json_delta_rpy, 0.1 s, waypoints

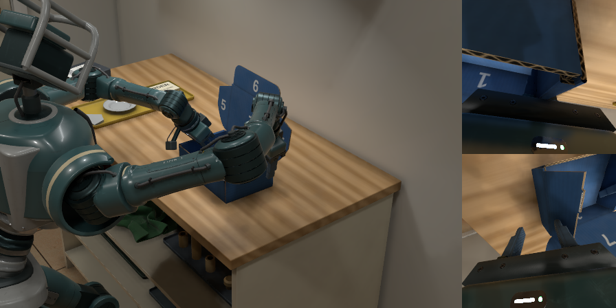R 527 -163 107, 18 30 -94, -2 95 30, 60. L 553 101 23, 56 -1 -83, 3 100 0, 9. Base. Camera -378 -1295 964, 51 71 -50, 81 -58 0

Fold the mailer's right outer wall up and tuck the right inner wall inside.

{"right": {"position": {"x": 7.2, "y": 17.4, "z": 0.3}, "rotation": {"roll": -5.8, "pitch": -7.2, "yaw": -1.1}, "grip": 0.55}, "left": {"position": {"x": -0.5, "y": -0.2, "z": -8.8}, "rotation": {"roll": -0.5, "pitch": -0.2, "yaw": -0.1}, "grip": 0.04}, "base": {"forward": -0.2, "left": 0.3, "turn_left": 0.0}}
